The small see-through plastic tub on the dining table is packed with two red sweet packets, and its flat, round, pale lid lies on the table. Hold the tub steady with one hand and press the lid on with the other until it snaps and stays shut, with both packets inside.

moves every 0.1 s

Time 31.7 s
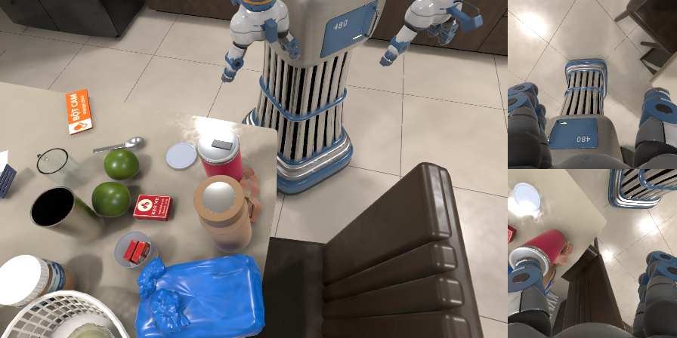C560 R499599370500600500587500550114t500428616i515570617m485570617e485490423 L579603381500600500413500450115t500572616i515429617m485429617e588503443

hold
R495500496499501500500t500505500i500494500m500494500
R488501488497502500500t500511500i500489500m500489500
R480502479495503499500t500507502i500498501m500498501
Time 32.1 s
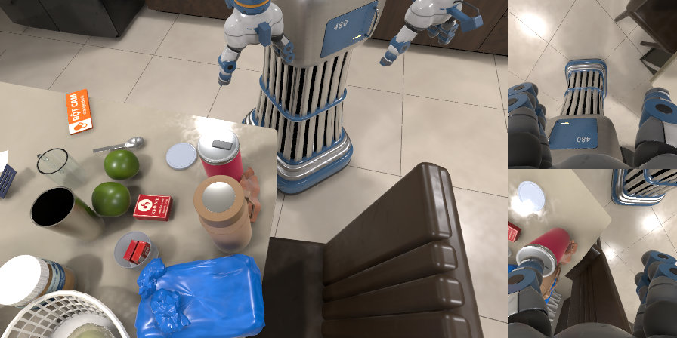C560 R496600367500600497588501548106t500435617i515563618m485563618e484491423 L579603381500600500413500450115t500572616i515429617m485429617e588503443

R472503471493505498500t500509503i500493502m500493502
R467503466492506498500t500501499i500498499m500498499
R465503464491506499500i500498499m500498499
R465504464491506499500i500500498m500500498
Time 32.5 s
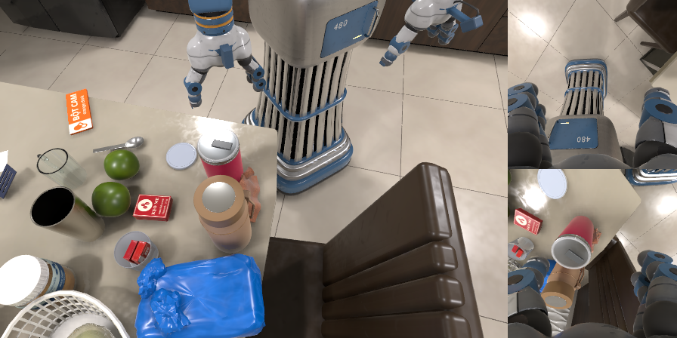C560 R481601352501599485592505540100t500438617i515561618m485561618e481495418 L579603381500600500413500450115t500572616i515429617m485429617e588503443

R466504464491507498500t500501499i500498499m500498499
R466503464490507498500t500505501i500495501m500495501
R465503464490506499500t500514502i500489502m500489502
R465503464491506499500t500502500i500499500m500499500
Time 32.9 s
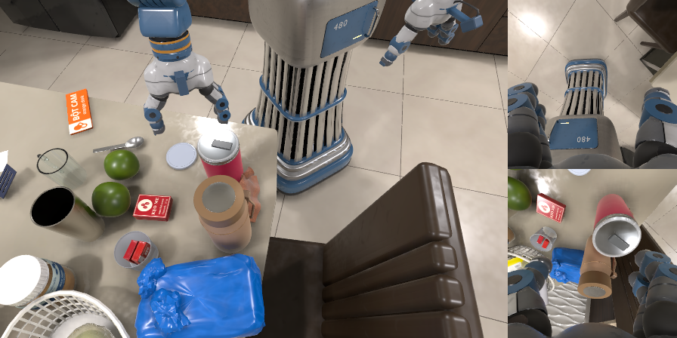C560 R464603337501596471595508529089t500444618i515556619m485556619e476501412 L579603381500600500413500450115t500572616i515429617m485429617e588503443

R466503464491506498500t500505500i500496500m500496500
R465503464491506498500t500494498i500504498m500504498
R465503464490507499500
R466504464490507499500i500504499m500504499
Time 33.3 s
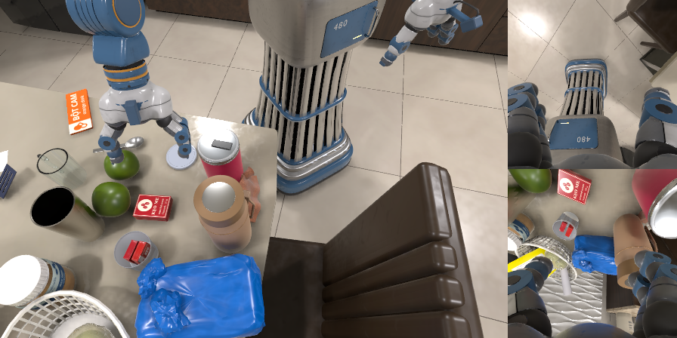C560 R448605321500591458598509519093t500441616i515557618m485557618e469511406 L579603381500600500413500450115t500572616i515429617m485429617e588503443

R466504464491506499500
R467503465491506499500
R468503466491506498500
R474503472493505498500
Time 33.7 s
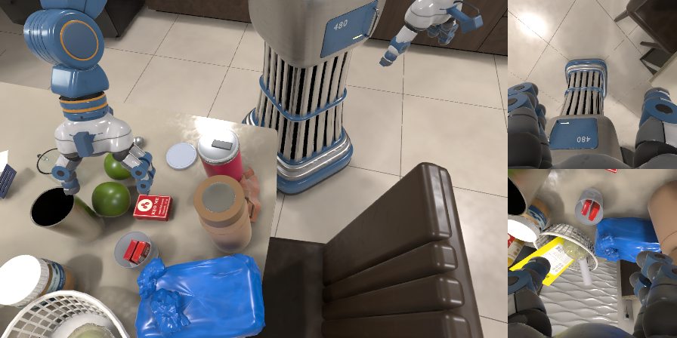C560 R433606306497585448599508509096t500440616i515559617m485559617e462525400 L579603381500600500413500450115t500572616i515429617m485429617e588503443

R482502481495504499500
R490500489496502500500
hold
R500500499
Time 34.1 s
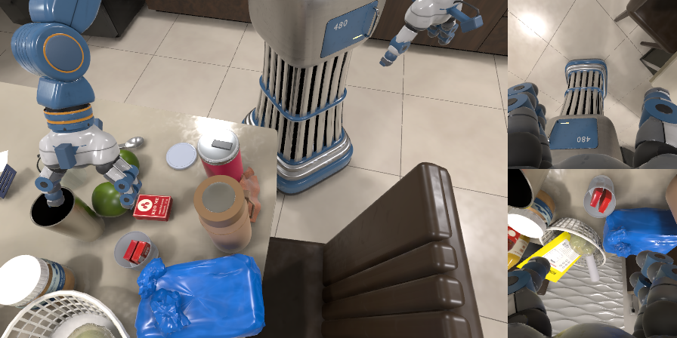C560 R429607302496583444599509506096t500440616i515559617m485559617e460532398 L579603381500600500413500450115t500572616i515429617m485429617e588503443

hold
R500500500
R500501501 L500501501
R500506501e501506500 L500506501e500507500
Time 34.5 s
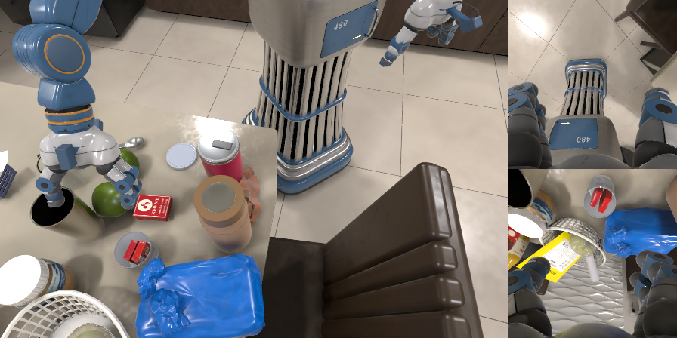C560 R429607302496583444599509506096t500440616i515559617m485559617e460532398 L579603381500600500413500450115t500572616i515429617m485429617e588503443

R500513500e501514500 L500513500e500514500
R500520500e500519500 L500520500e500519500
R500524500e500522499 L500524500e500521498
R500524500e500522499 L500524501e500522498
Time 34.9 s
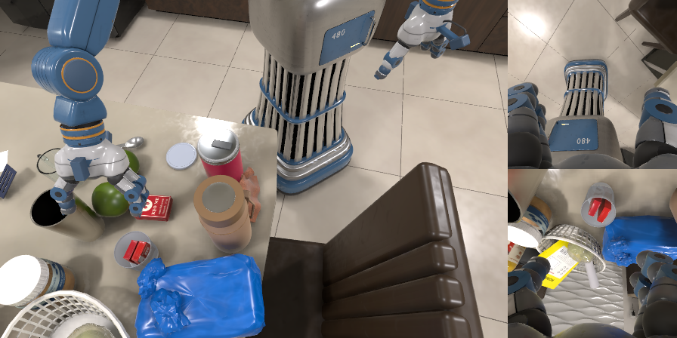C560 R429617302496583444599509506096t500440616i515559617m485559617e460540398 L579613381500600500413500450115t500572616i515429617m485429617e588511443

R500520500e500520500 L500520500e500520500
R500518500e500519501 L500518500e500519500
R500518501e500519500 L500519501e500519500
R500519501e500519500 L499519501e500519500
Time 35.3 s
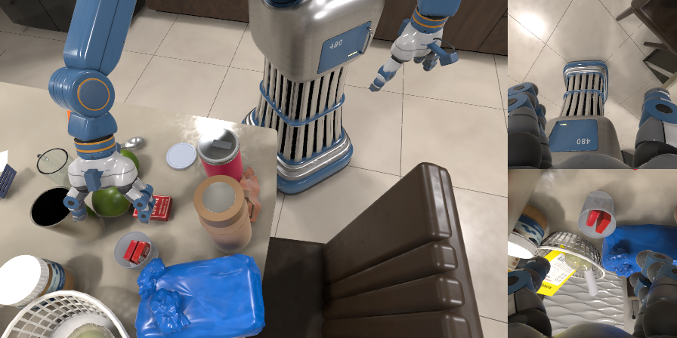C560 R429626302496583444599509506096t500440616i515559617m485559617e460549398 L579622381500600500413500450115t500572616i515429617m485429617e588520443

R500519500e500520500 L500519500e500519500
R500519500e500520500 L500518500e500519500
R500518500e500519500 L500518500e500519501
R500518500e500519500 L500519500e500519500
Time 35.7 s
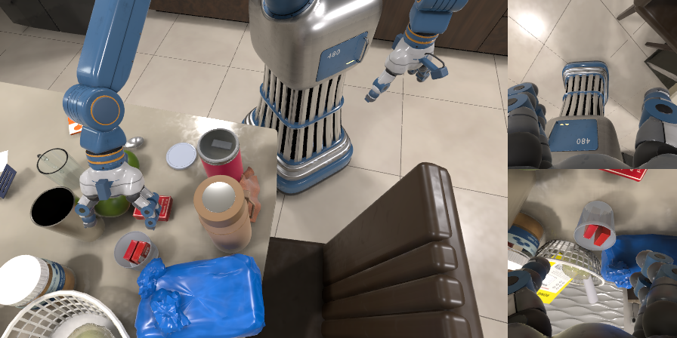C560 R429635302496583444599509506096t500440616i515559617m485559617e460558398 L579630381500600500413500450115t500572616i515429617m485429617e588529443

R500517500e500518500 L500518500e500519501
R499517501e500518501 L500517501e500519501
R500515501e501517501 L500514501e500518503
R500509500e501512501 L500509500e500512502
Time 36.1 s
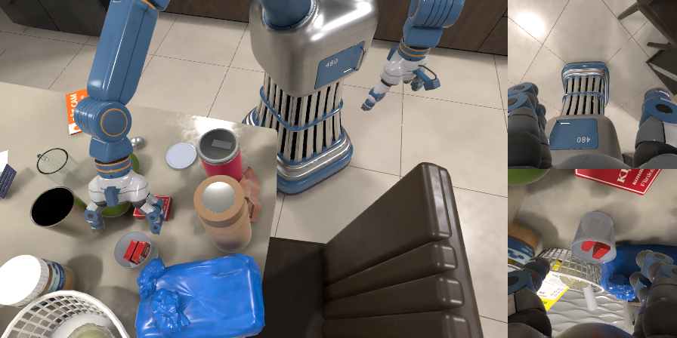C560 R429642302496583444599509506096t500440616i515559617m485559617e460566398 L579638381500600500413500450115t500572616i515429617m485429617e588537443

hold
hold
hold
hold
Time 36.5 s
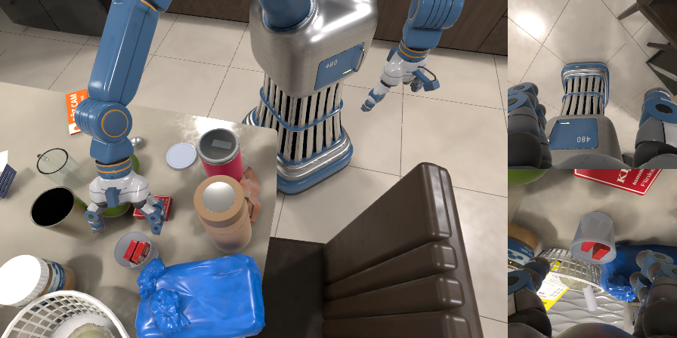C560 R429642302496583444599509506096t500440616i515559617m485559617e460567398 L579638381500600500413500450115t500572616i515429617m485429617e588538443

hold
R500507497 L500500501
R500514492
R501519489
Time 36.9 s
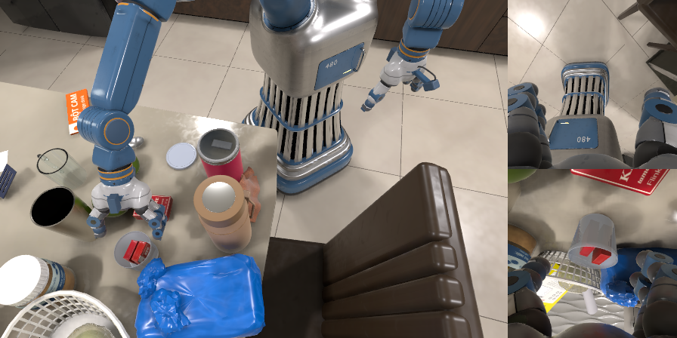C560 R429646300496583444599509506096t500440616i515559617m485559617e460570396 L579638381500600500413500450115t500572616i515429617m485429617e588538443

R501520488
R500519489
R500517489
R500514490
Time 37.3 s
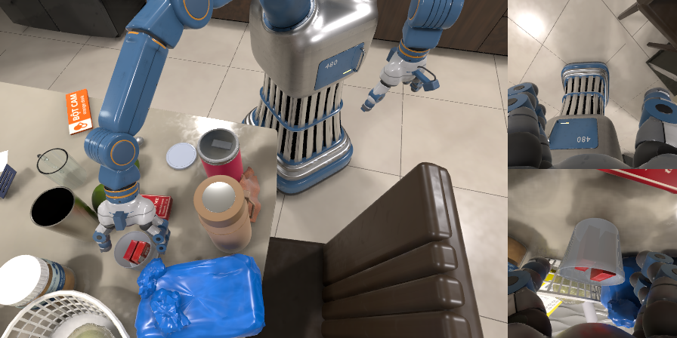C560 R429654295496583444599508506096t500440616i515559617m485559617e462582392 L579638381500600500413500450115t500572616i515429617m485429617e588538443

R500511492
R500506496
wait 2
Rt500503500i500497500m500497500
Rt500505500i500495500m500495500
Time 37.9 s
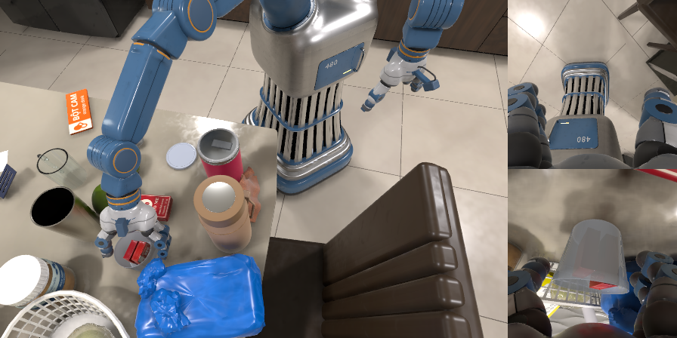C560 R429656293496583444599509506096t500440616i515559617m485559617e463587390 L579638381500600500413500450115t500572616i515429617m485429617e588538443

Rt500505500
Rt500505500i500495500m500495500
Rt500505500i500495500m500495500
Rt500506500i500495500m500495500
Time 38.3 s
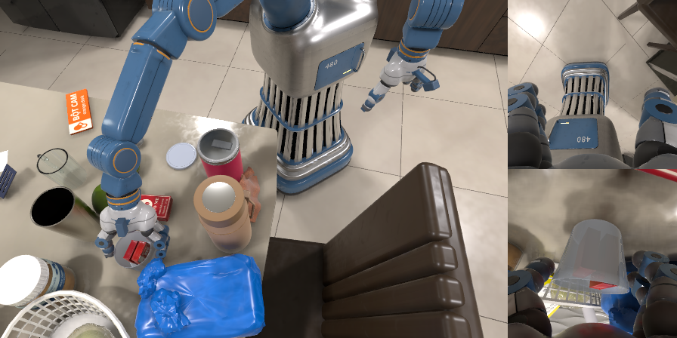C560 R429656293496583444599509506085t500446616i515553617m485553617e463587390 L579638381500600500413500450115t500572616i515429617m485429617e588538443

Rt500505500i500495500m500495500
Rt500505500i500495500m500495500
Rt500505500i500495500m500495500
Rt500505500i500495500m500495500
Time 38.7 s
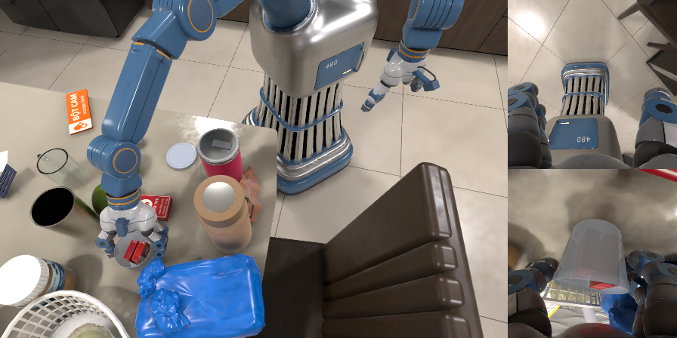C560 R429656293496583444599509506074t500451616i515548617m485548617e463587390 L579638381500600500413500450115t500572616i515429617m485429617e588538443

Rt500505500i500495500m500495500
Rt500505500i500495500m500495500
Rt500501500i500499500m500499500
Rt500504500i500497500m500497500
Rt500508499i500494499m500494499
Rt500511498i500492499m500492499
R499498500
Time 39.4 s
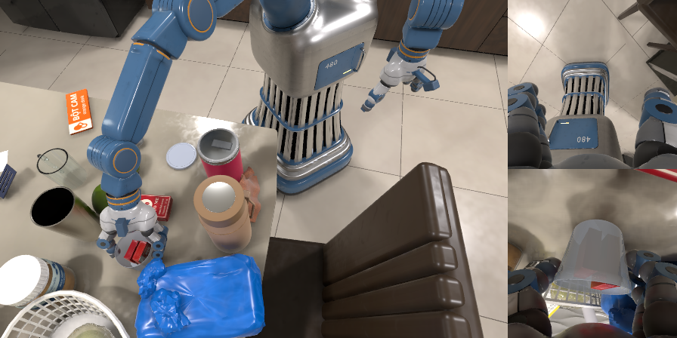C560 R429656293496583444599509506067t500455615i515545617m485545617e463587390 L579638381500600500413500450115t500572616i515429617m485429617e588538443

R499490500i500491499m500491499
R500481500t500510499
R500477501
R500480501
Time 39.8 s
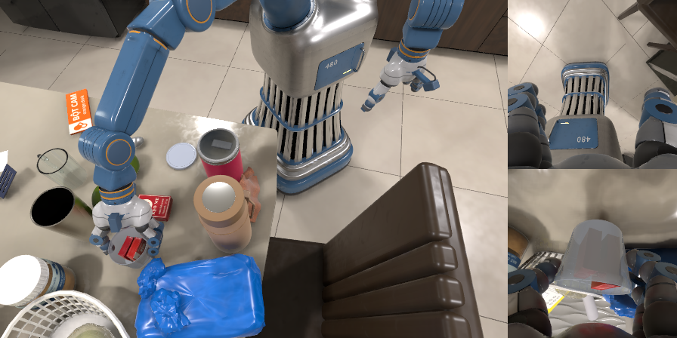C560 R429649293496583444599509506067t500455615i515545617m485545617e463583391 L579638381500600500413500450115t500572616i515429617m485429617e588538443

R500489500
R500496500
hold
hold
R504495509500497500500 L497500500498502501500t500498500i500503500m500503500
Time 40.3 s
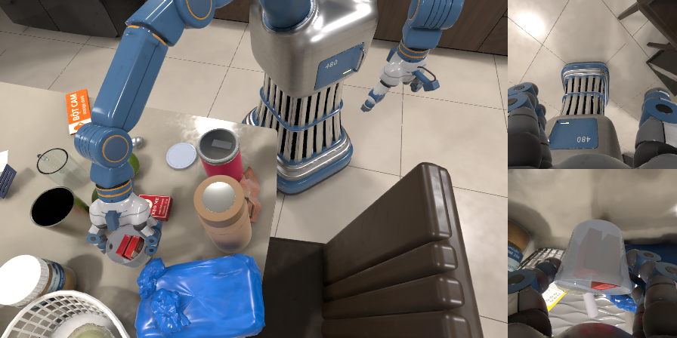C560 R429647293496583444599509506067t500455615i515545617m485545617e463581391 L579638381500600500413500450115t500572616i515429617m485429617e588538443

R508492519500493500500 L494500499496505502500t500492500i500509500m500509500
R509491533500489500500 L491500500494508503500t500488500i500512500m500512500
R509495544500487500500 L489501499492510504500t500491501i500504501m500504501
R507498549500486500500 L488501498491511504500t500492502i500505501m500505501
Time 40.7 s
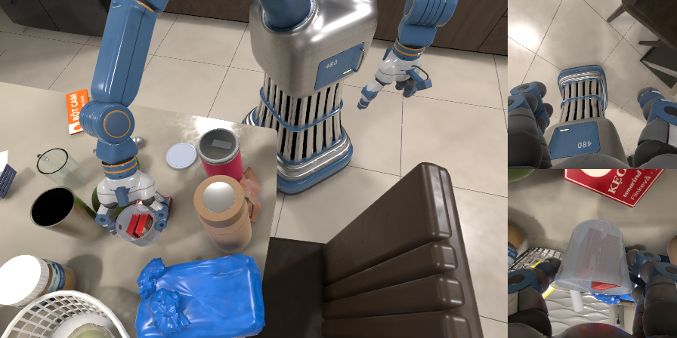C560 R433644306504583444597509520067t500455615i515545617m485545617e457566402 L576638381495600492408492460100t500562616i515439618m485439618e590536445

R506500551500485499500 L487500498490511504500t500499499i500502499m500502499
R505502552501485499500 L486501498490511505500t500498499
R505503552501485499500e476489540 L487501498490511505500i500502499m500502499
R507503551500485500500e474495544 L488501498491511505500t500496500i500503500m500503500
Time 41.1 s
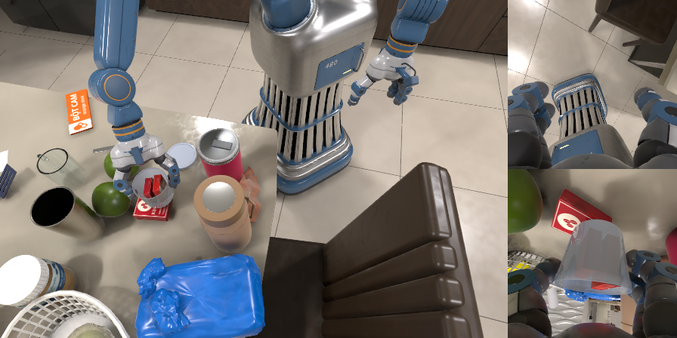C560 R437645329517583447591509542067t500455615i515545617m485545617e447557419 L570639380485597479404481479095t500559616i515442617m485442617e594535447

R508502551500485500500e476497545 L487501499491512505500t500488501i500510501m500510501
R512502550500485499500e479500543 L487501498490512504500t500500499i500501500m500501500
R517502548500484499500e481503542 L487502498490511504500t500502500
R523503543500483499500e483507537 L487502498491511505500t500506499
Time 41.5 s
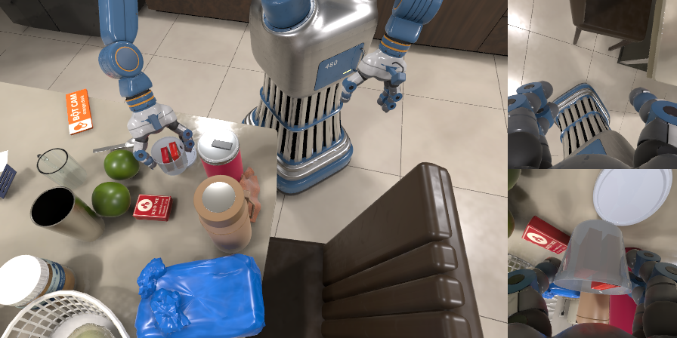C560 R443646350528583452579509561067t500455615i515545617m485545617e439556438 L564640379474592469404472500087t500555616i515445618m485445618e600536447

R529503537500482499500e486510532 L487501498491512505500
R535502530501481500500e490510521 L487502498490512505500
R540502523501482500500e492510512 L487502498490511505500i500499500m500499500
R545502516500483499500e495508503 L487502497491511505500
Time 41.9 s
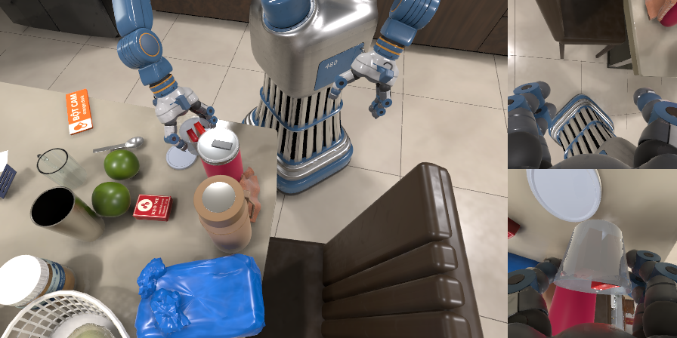C560 R459647363540583462559509580067t500455615i515545617m485545617e435559449 L558640379461584463408467521093t500559616i515443618m485443618e609541446

R548503512500484499500e497508495 L487502497491512505500
R547504510500486500500e500505489 L487501497490512505500
R543506510500488500500 L487501498490511505500
R530512510501492499500 L487502499491511505500
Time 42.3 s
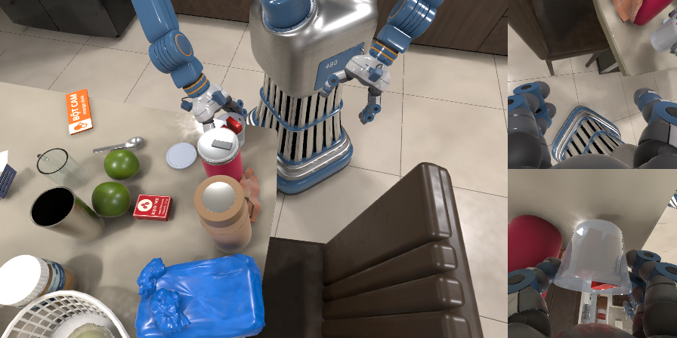C560 R480649367548583471540509591067t500455615i515545617m485545617e435561444 L552641378448575459416464542093t500559616i515443618m485443618e618549443

R516517509501496499500 L487502498491512505500
R507517506 L487502497490512505500
R502513503t500507500i499493500m500493500 L487501497490511505500
R500506501t500503500i500498500m500498500 L487501498491511505500
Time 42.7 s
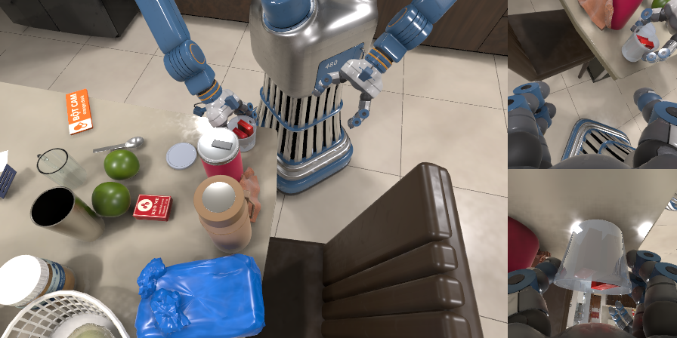C560 R485656370549583474537508593067t500455616i515545617m485545617e434564441 L546642377435565460428466561094t500559616i515443618m485443618e628562440

Rt500499500i500501500m500501500 L487502498491512505500
Rt500499500i500501500 L487502497490512505500
Rt500498500i500502500m500502500 L487502497490511505500
R499500500t500498500i500503500m500503500 L487502498491511505500
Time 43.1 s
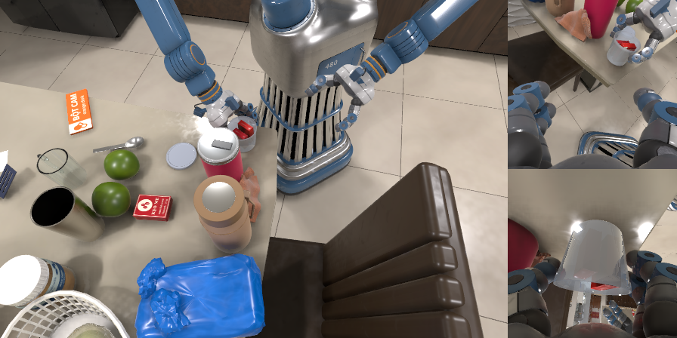C560 R484657370549583474537508593071t500453616i515546617m485547617e434565441 L540643375424554464443471577094t500559616i515443618m485443618e636579438

R499498500t500494500i500506500m500506500 L487502498491512505500
R500489500t500488500i500511500m500511500 L487502498490512505500
R499480500500500501500m500509500 L487502498490511505500
R494473498501500502500 L487502498491511505500
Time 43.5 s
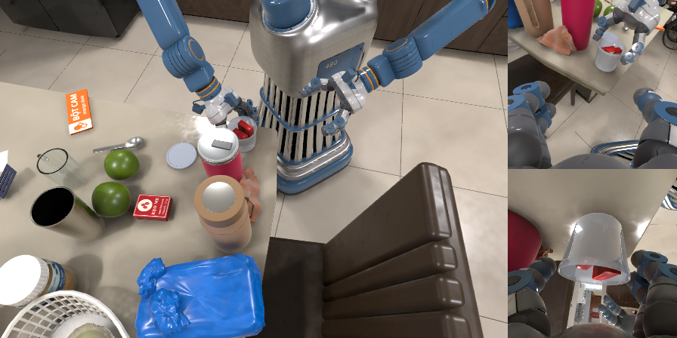C560 R484652370549583474537508593087t500444616i515554618m485555617e435561443 L534644375414543472460479589094t500559616i515443618m485443618e638600438

R487472496502500504500 L487503497491511505500
R476482492504500509500 L487504497490511505500e488546500
R467494490507500513500 L487503498490511504500e485541499
R462499488508500514500 L487503498491511504500e482533497
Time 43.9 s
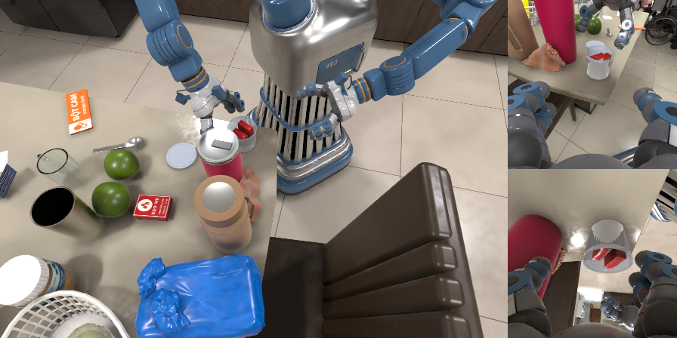C560 R474644367538590480536506593094t500441616i515557617m485557617e440553442 L529645374407533482478491597094t500559616i515443618m485443618e633620438

R460500487508500515500 L485504498491511504500e479526495
R460500487508499516500 L478507497493509504500e477514490
R461501488508500515500 L471510496496505502500e476503485
R462501488507500514500 L467513495498502501500e475499484
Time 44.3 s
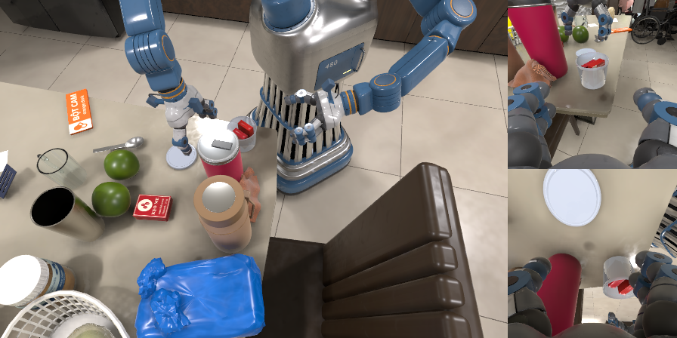C560 R456644362517598492535501594094t500441616i515557617m485557617e444552433 L519649372404526492491500600094t500559616i515443618m485443618e623627434

R465501489506500513500 L467514496e475499486
R474501492505500511500 L474511497e480498489
R483500495504500508500 L483508498
R491500498 L492504499
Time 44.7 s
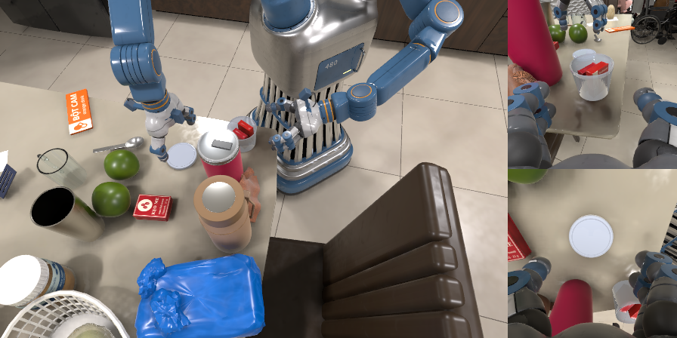C560 R444645359502600501535499594094t500441616i515557617m485557617e446553426 L508654371404526492492500600094t500559616i515443618m485443618e614626430

hold
hold
hold
R500510500 L494506500
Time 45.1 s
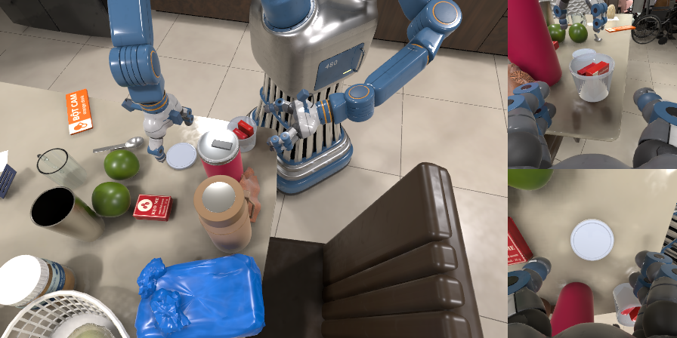C560 R444645359501600501535499594094t500441616i515557617m485557617e446554426 L507654371404526492492500600094t500559616i515443618m485443618e614627429

R500521500 L485511499e486500494
R499530500 L476512497e479498491
R500534500 L471509496e474497490
R500528501 L472507498
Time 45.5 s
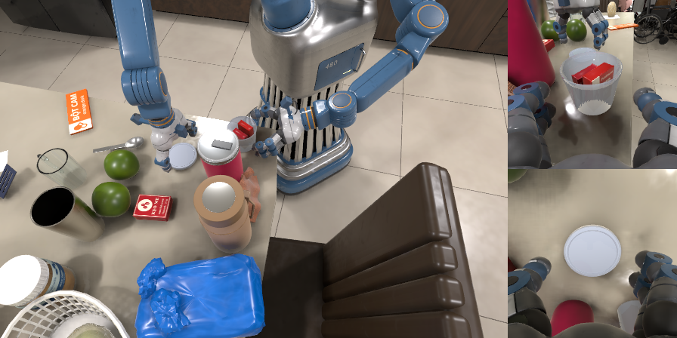C560 R444659359501600501535498594094t500441616i515557617m485557617e443561423 L496659370404526492492500600094t500559616i515443618m485443618e605626426

R500520500 L477505498
R500515501 L482504498e482497495
R500512500 L485504498
R500507500 L491502499
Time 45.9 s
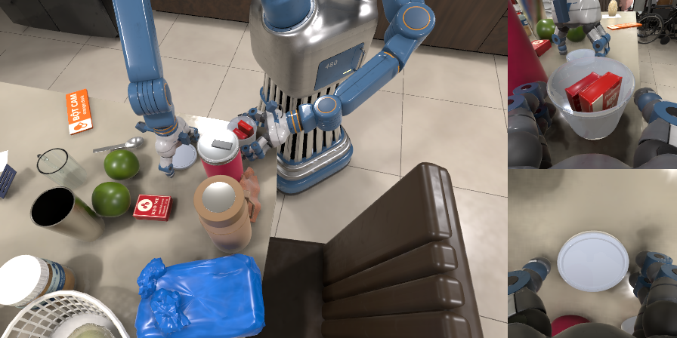C560 R443665359501600501535499594095t500441616i515558617m485558617e442565421 L488661370404526492492500600094t500559616i515443618m485443618e596626425

hold
R500502501
Rt500504500i500496500m500497500 Lt500497500i500502500m500502500
Rt500506500i500494500m500494500 Lt500495500i500504500m500504500
Lt500495500
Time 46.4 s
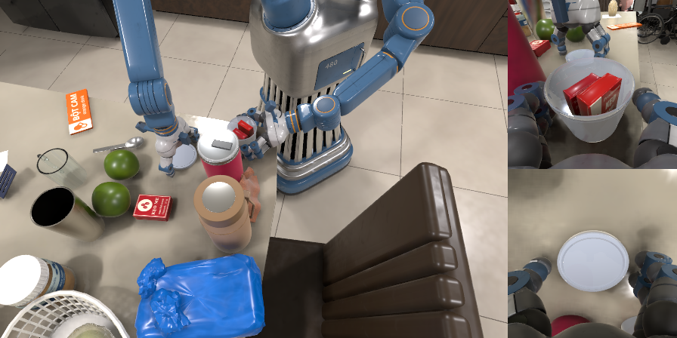C560 R444665359501600501535499594091t500442615i515556617m485556617e442565421 L488661370404526492492500600089t500556616i515445618m485445618e595626425

Rt500506500i500494500m500494500 Lt500495500i500504500m500504500
Rt500507501i500494501m500494501 Lt500495500i500504500m500504500
Rt500507501i500493501m500494501 Lt500495500i500505500m500505500
Rm500494501 Lt500495500
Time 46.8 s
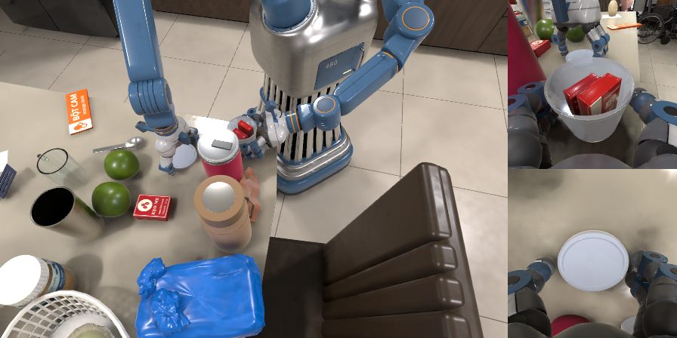C560 R443664359501600501535499594082t500447616i515552617m485552617e442565421 L488661370404526492492500600079t500551616i515449618m485449618e595626425

Rt500506500i500494500 Lt500495500i500505500m500505500
Rt500501500m500499500 Lt500495500i500505500m500505500
Ri500495500 Lt500495500i500505500m500505500
Rt500502500i500499500m500498500 Lt500495500i500505500m500505500
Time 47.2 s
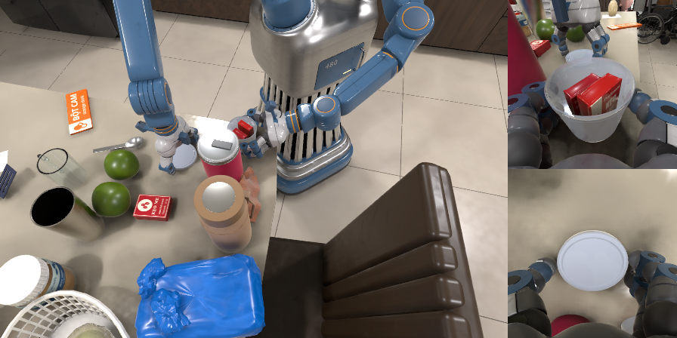C560 R444664359501600501535499594080t500448616i515549617m485551617e442565421 L488661370404526492492500600070t500546616i515453618m485454618e595626425

Rt500505500i500497500m500496500 Lt500499500i500499500m500505500
Rt500508500i500495500m500494500 Li500499500m500502500
Lt500497500i500502500
Rt500508500i500494500m500494500 Lt500494500i500505500m500503500
Rt500508500m500493500 Lt500492499i500506499m500505499
hold
R500498501 L500501499i500506499m500506499
R500492501 Li500506500
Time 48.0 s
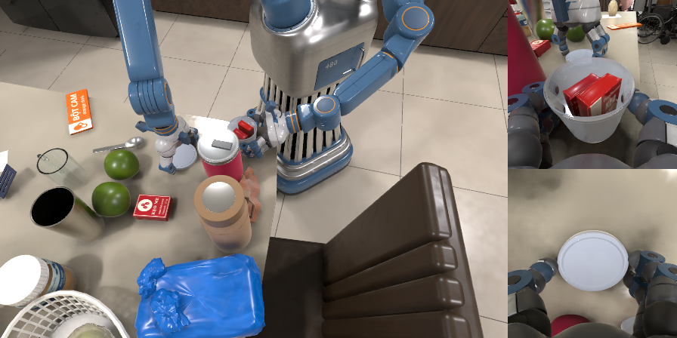C560 R443664359501600501535499594077t500449616i516549617m484550617e442565421 L488661370404526492492500600068t500545616i515454617m485455617e595626425

R500482500 L500501500
R500476500
R500477500
R500482500
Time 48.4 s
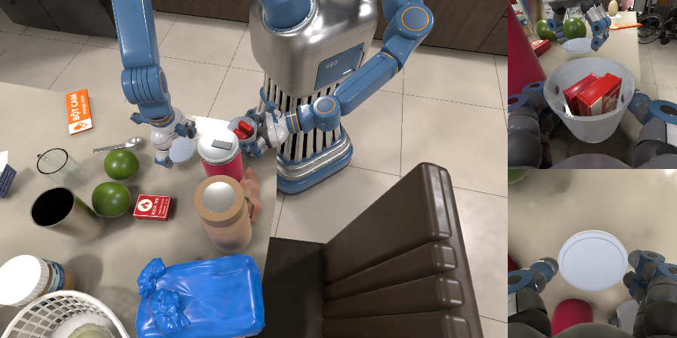C560 R444655359501600501535499594077t500449616i516549617m484550617e444559423 L488661370404525492492500600068t500545616i516454617m485455617e595626425

R500489500
hold
hold
hold
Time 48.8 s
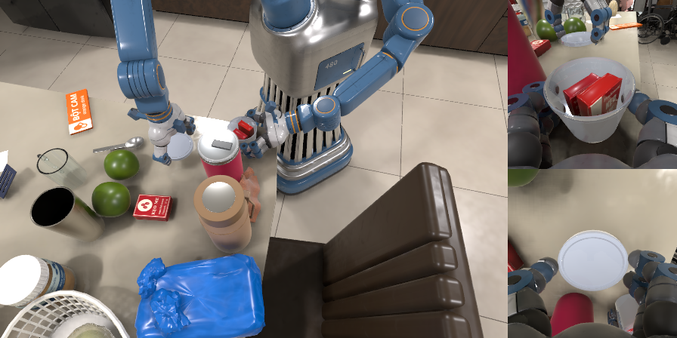C560 R444653359501600501535499594077t500449616i516549617m484550617e444558424 L488661370404525492492500600068t500545616i516454617m485455617e595626425

R505493502
R511485505
R519480512i499494500m501494500e508479511
R525480520
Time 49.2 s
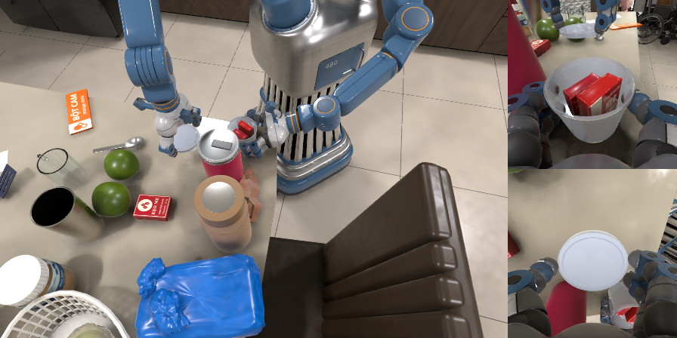C560 R450646362501600501535499594077t500449616i516549617m485550617e447552426 L488661370404525492492500600068t500545616i516454617m485455617e595626425

R529486526
R532493529
R537497523
R540499512
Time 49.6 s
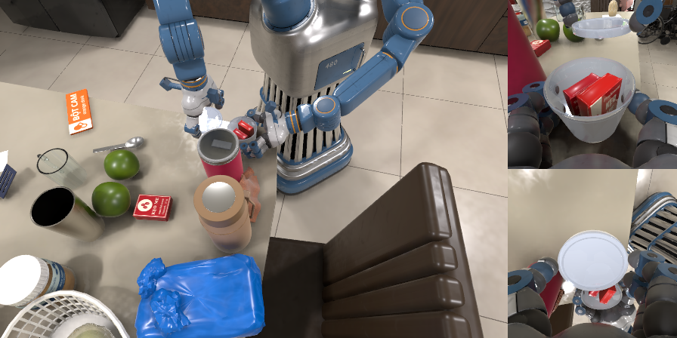C560 R466643372500600501535499594077t500449616i515549617m485550617e455540431 L488661370404525492492500600068t500545616i516454617m485455617e595626425

R539500498
R535501489
R530504490
R525505496
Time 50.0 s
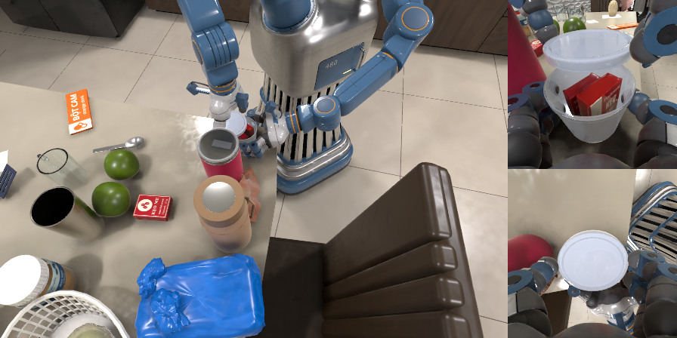C560 R480644369501600501535499594077t500449616i515549617m485550617e458541424 L488661370404525492492500600068t500545616i516454617m485455617e595626425

R521505501e501504492
R516505503e500503495
R509503503e501501498
hold
